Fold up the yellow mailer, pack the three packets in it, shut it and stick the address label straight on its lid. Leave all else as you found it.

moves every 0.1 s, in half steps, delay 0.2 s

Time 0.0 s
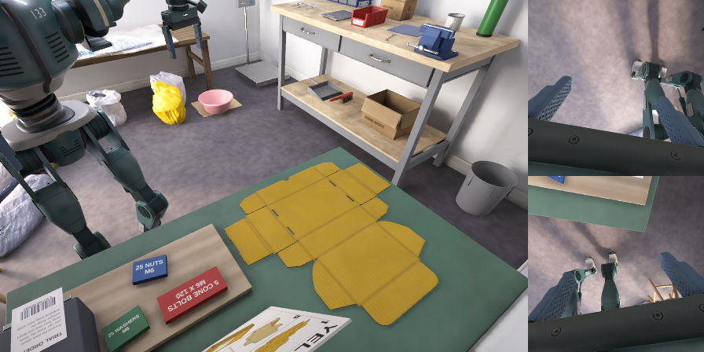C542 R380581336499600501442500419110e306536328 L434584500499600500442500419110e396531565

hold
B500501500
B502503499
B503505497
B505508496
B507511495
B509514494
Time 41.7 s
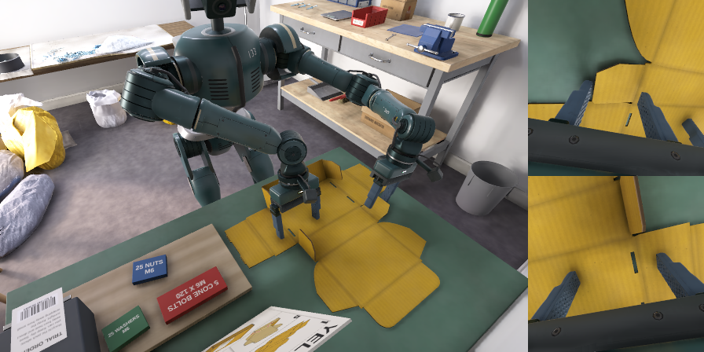C542 R519644363512597481415500447100e443562378 L570641379474595483420469449061e577601463

L490470493491500514500
L484468489
L481468484
L477474482498500501500
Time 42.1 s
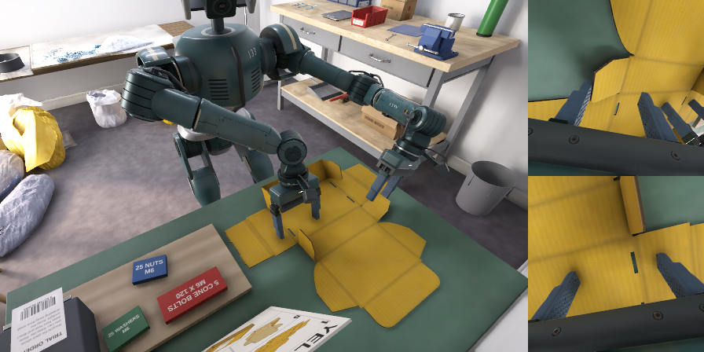C542 R519644363512597481415500447100e443562378 L569636378461589475425454452061e578602465

L474484482497498500492
L473492480498498494500
L470500480502498489484
L469506478502498489500
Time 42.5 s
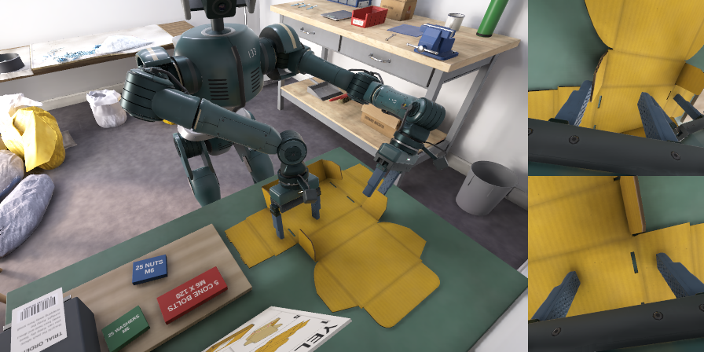C542 R519644363512597481415500447100e443562378 L564630375461588473426453452061e577599463

L472512479502498489476
L474520482502498489500
L477526482502498489485
L478530484501498487500
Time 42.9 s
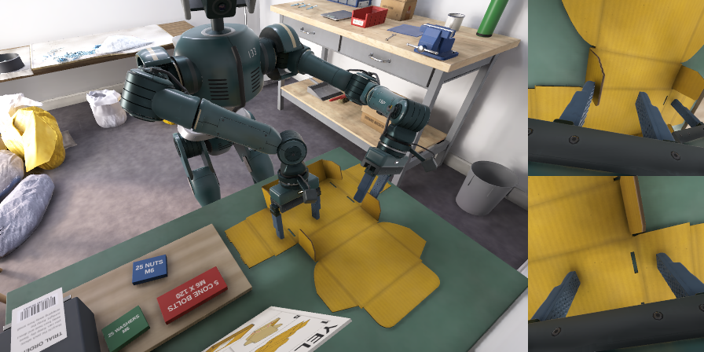C542 R519644363512597481415500447100e443562378 L557631371469591474423460451050e574598459

L482532486501496487500
L486538488503498488500
L490538490502498489500e487518492
L496526495500498493500
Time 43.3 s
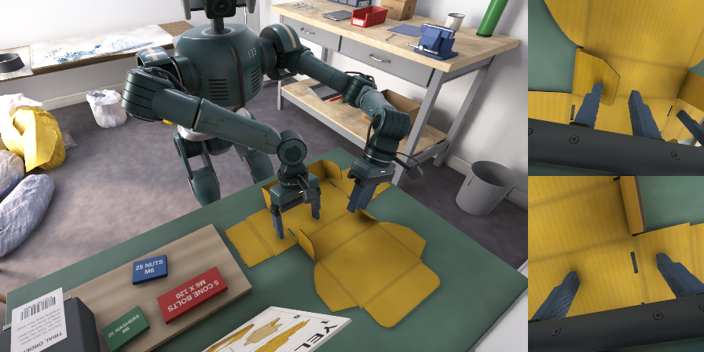C542 R519644363512597481415500447100e443562378 L553636368478594474420467449035e572599457

L502504499500500497465
L514464499500500497500
L527432500501500494500
L536430495501498484500
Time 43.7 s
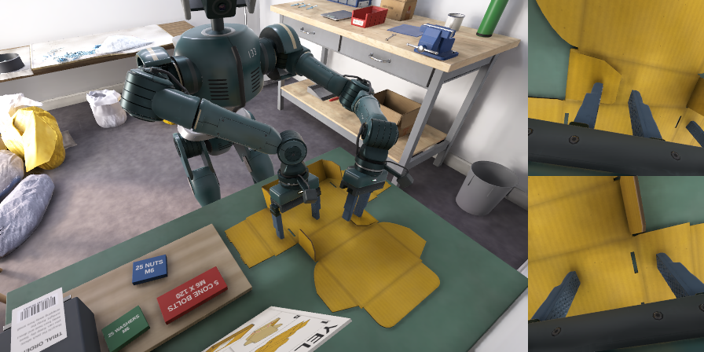C542 R519644363512597481415500447100e443562378 L551641367484595474419472448035e570601455

L540450490504496475500
L548474484504498472500
L556492481505498474500
L559506482506500478500
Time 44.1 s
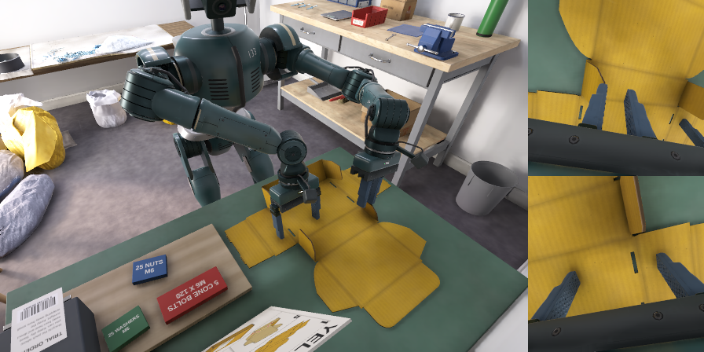C542 R519644363512597481415500447100e443562378 L558628366495597475417482447019e570592453

L554510482507500482500
L536508488
hold
hold
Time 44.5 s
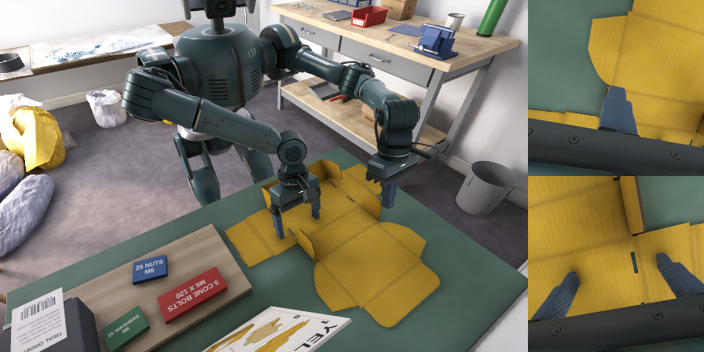C542 R519644363512597481415500447100e443562378 L570627363511597479416498446000e565587449

hold
hold
L500504497
L500506497
L500506497
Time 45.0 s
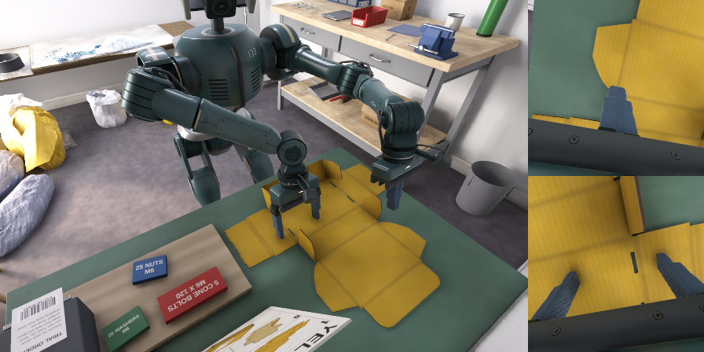C542 R519644363512597481415500447100e443562378 L572627362513597479416499446000e564587448

L500504497
hold
hold
R500522503500498503500 L501514502504500502500
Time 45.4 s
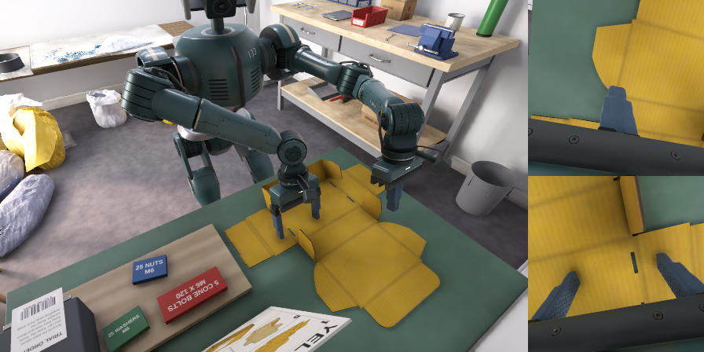C542 R519644363512597481415500447100e443562378 L572628362512597479416499446000e564587448

R500524503499500506500 L501526504507500502500
R498528501498500507500 L500534507508500504500
R498532501499500508500 L502532509508500504500
R498534501 L496520515505500504500
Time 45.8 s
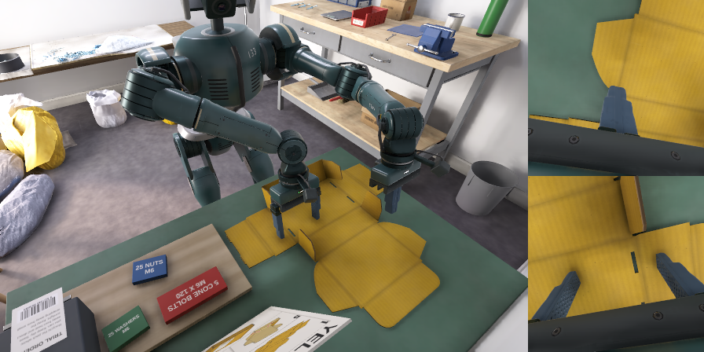C542 R519644363512597480415499447099e444562378 L571632363511598483416500446000e563588447

R500534500499504508500 L490504520
R499534498499506508500 L488488521
R500534497499508508500 L485480521
L483484525500500500500
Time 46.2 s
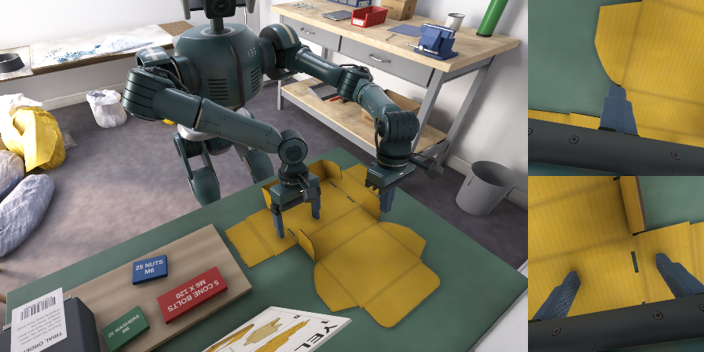C542 R519644363512597480415499448099e444562378 L570633366510598485416500446000e565590449

L481488529496500498500
R500534497498502507500 L478492534495500496500
R500532497498500507500 L474498539494500495500
R500530497498498507500 L472506540492500493500
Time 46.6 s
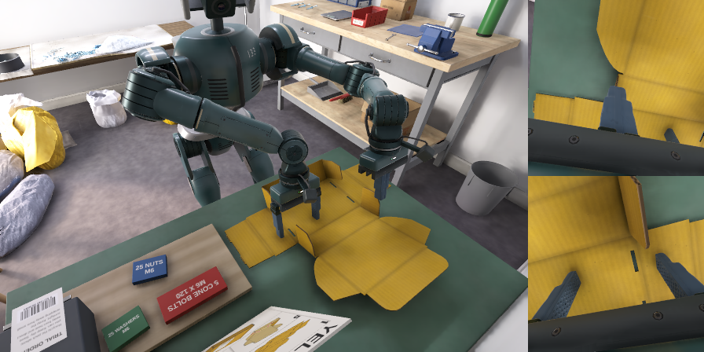C542 R519644364511597480414499449099e444562378 L566627372512597480416500446000e571590454

R500526500496496505500 L472514543490500493500e530526540
R500524500498496504500 L470522544490500493500
R500520500 L473530545488500491500
R500518500501498504500 L475538541490500493500
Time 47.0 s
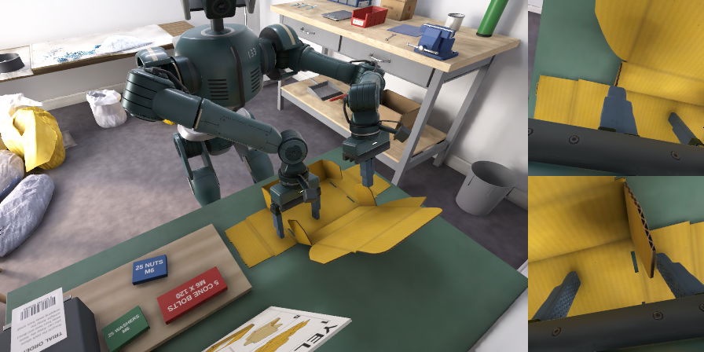C542 R519644363512597480415499447099e444562378 L561625381519594471416500446000e579592463

R498514501 L479542533491500494500
L489534518
R498514501501498502500 L498522504
hold
